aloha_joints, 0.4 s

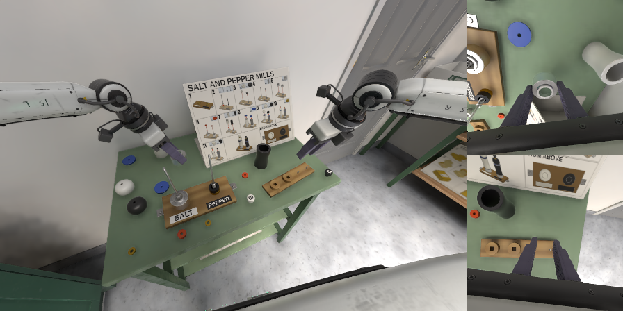R joints 119 73 -122 116 -93 68 31, 465 -339 87, 29 6 -96, 21 -98 1, 34. L joints 107 30 -118 85 -67 54 -16, 562 95 73, 16 -31 -94, 89 46 0, 52. Torso joints 360. Base. Camera 149 -17 469, 68 -14 -72, -21 -98 0
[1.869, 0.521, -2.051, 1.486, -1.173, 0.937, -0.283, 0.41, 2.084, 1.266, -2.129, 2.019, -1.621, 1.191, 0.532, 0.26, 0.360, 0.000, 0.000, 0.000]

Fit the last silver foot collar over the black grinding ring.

[2.039, 0.511, -1.993, 1.612, -1.118, 1.041, -0.137, 0.34, 2.085, 1.266, -2.129, 2.020, -1.620, 1.192, 0.532, 0.26, 0.359, 0.000, 0.000, 0.000]
